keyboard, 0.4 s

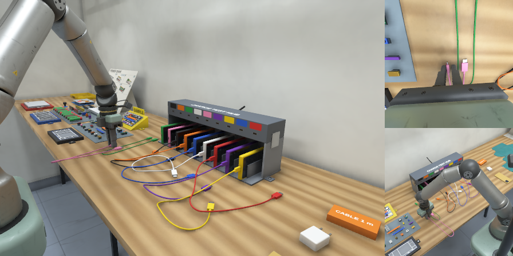R -316 331 914, 6 100 -5, 73 -8 -68, 13. Base. Camera 344, 0 28 96, 100 -1 0

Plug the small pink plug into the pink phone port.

> a1 r1 w1 i3 j2 x13
